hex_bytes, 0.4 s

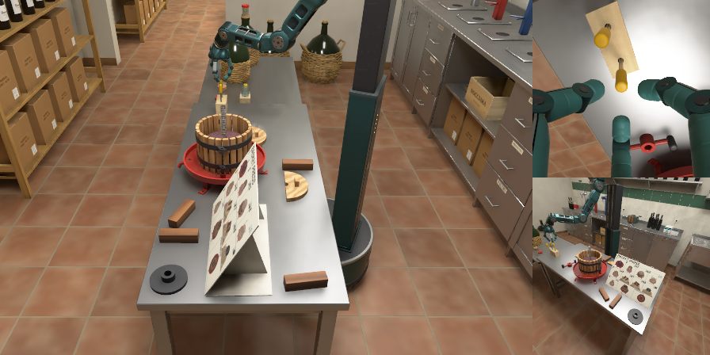R -203 784 1980, 1 100 1, 65 0 -76, 36, tips 0 -27 152, 23 13 153, -23 13 153. Base. Camera 982, 1 57 82, 100 -2 0

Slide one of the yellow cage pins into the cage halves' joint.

7F080F9B48167FC803C1A800800800800800800800800800800800800
